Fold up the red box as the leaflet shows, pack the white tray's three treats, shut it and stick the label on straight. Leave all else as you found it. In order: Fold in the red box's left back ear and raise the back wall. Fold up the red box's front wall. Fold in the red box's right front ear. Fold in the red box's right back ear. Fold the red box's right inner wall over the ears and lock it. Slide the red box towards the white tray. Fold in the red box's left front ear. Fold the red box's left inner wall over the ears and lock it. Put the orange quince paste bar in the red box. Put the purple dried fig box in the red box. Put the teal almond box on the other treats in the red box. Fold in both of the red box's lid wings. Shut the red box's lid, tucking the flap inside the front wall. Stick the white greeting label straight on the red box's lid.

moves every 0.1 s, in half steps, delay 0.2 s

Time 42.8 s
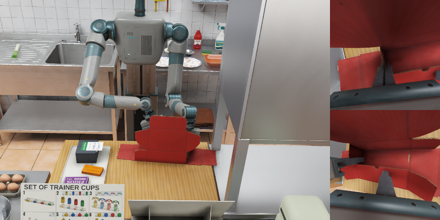C532 R501810644538588471409541508000e392741666 L537818629498595470400501509003e517780726

hold
hold
R497510489
hold
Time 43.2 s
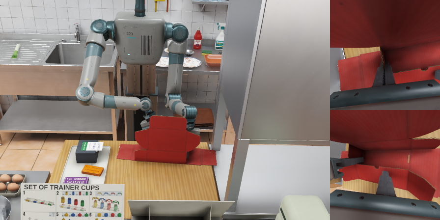C532 R501810643537588471409541508000e392741666 L537818629498595470400501509003e517780726

hold
hold
hold
hold
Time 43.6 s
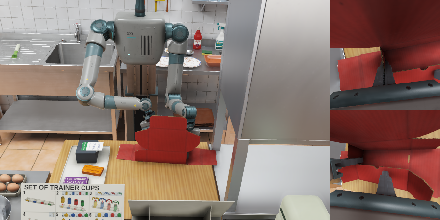C532 R501811643537588471409541508000e392741666 L537818628498595470400501509003e517780726

hold
hold
hold
hold
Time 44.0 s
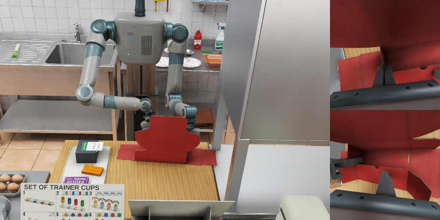C532 R501811643537588471409541508000e392741666 L537818628498595470400501509003e517780726

hold
hold
hold
R497488494500498500500
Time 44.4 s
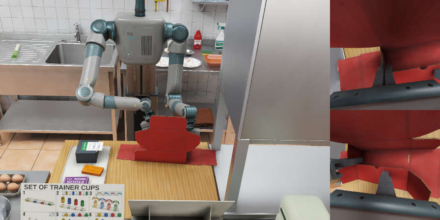C532 R501811643537588471409541508000e392741666 L537818628498595470400501509003e517780726

R496472501499494501500
R496456521497496500500
R498450545493500502500
R493460571487504502500e499512510
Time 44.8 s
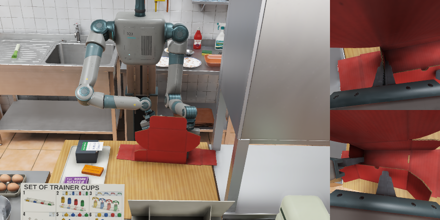C532 R501809643538588472409541506000e392740666 L537818628498595470400501509003e517780726

R482478585483506503500e497526520
R453504586482500505500
R426526579483496509500
R410544564494494509500e430522532
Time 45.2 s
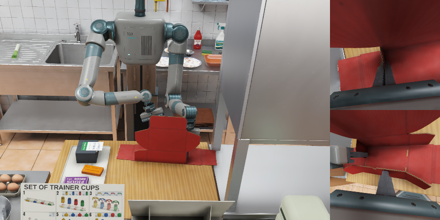C532 R499803654536586465409540505000e391741667 L537818628498595470400501509003e517780726

R409554551509498508500e425510528
R413554535518500507500e423498522
R418550527520502505500e427492518
R426534498516502507500
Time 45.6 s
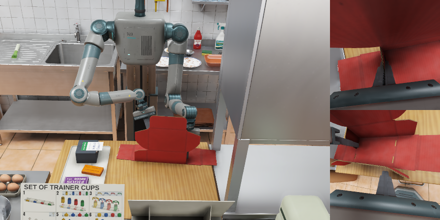C532 R485810665533587464407536502000e381746672 L537818628498595470400501509003e517780726

R437518467509502508500
R455506437503500514500
R472502423502500516500
R496500415502500518500e535460456
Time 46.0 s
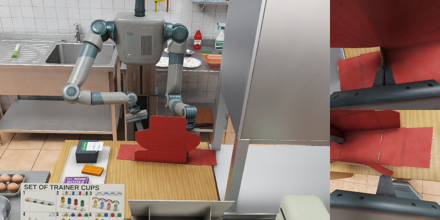C532 R473815664529591470406532505000e371744674 L537818628498595470400501509003e517780726

R517500416503500517500e557464452
R544500423507498513500e573468454
R564500437513498507500e579476459
R574500458517496503500e579482468
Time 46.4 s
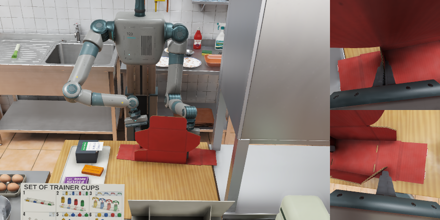C532 R472816650521594472403523506000e374738668 L537818628498595470400501509003e517780726

R577500478520496500500e576488476
R575500500520496500500e570494485
R574500516518496498500e566500492
R566500533516496498500e558506498
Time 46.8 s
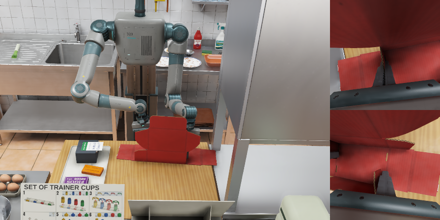C532 R484816643519597482402520506000e387734662 L537818628498595470400501509003e517780726

R553500543511498497500e545510502
R536500543507498498500
R522500535
R510500521
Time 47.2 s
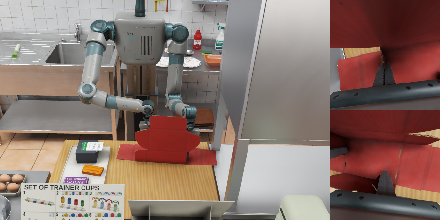C532 R494816648520598491402521506000e397734661 L537818628498595470400501509003e517780726

hold
hold
hold
R487500482500502500500
